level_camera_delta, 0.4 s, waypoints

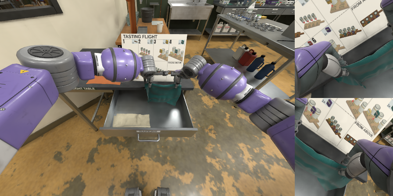R 179 423 465, 0 100 0, 0 0 100, 0, tips 15 35 125, 20 48 125, 4 47 125, -13 47 122. L 15 422 466, 0 100 0, 0 0 -100, 0, tips 15 -38 126, 22 -51 126, 4 -48 126, -12 -47 122. Base. Head 0 50. Camera 1330, 0 77 64, 100 0 0

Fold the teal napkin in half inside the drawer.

R501515502501500500500t501513496i500495498m501498499r500501500 L501515502500500500500t501485495i499509497m500505497r500499500
